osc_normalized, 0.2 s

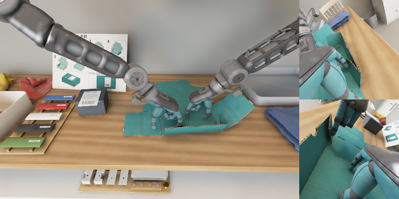R -30 -91 17, -1 1 -100, 19 98 1, 37, tips 15 11 124, 15 82 126, 6 44 74, -10 40 66. L -109 50 49, -1 0 -100, 1 100 0, 51, tips 15 -2 124, 14 -93 125, 6 -44 75, -10 -40 66. Base. Camera -566 145 471, 83 -6 -55, -8 -100 -1

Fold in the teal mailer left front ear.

[0.000, 0.000, 0.000, 0.000, 0.000, 0.000, -0.04, -0.004, -0.007, -0.001, -0.006, 0.005, -0.001, 0.000, 0.000, 0.000, 0.000, 0.000, 0.000, 0.105, 0.075, 0.001, 0.000, 0.000, 0.000, -0.07, 0.000, 0.000, 0.000, 0.000, 0.000, 0.000, 0.000, 0.000, 0.000, 0.000, 0.000, 0.000, 0.000, 0.000, 0.000]
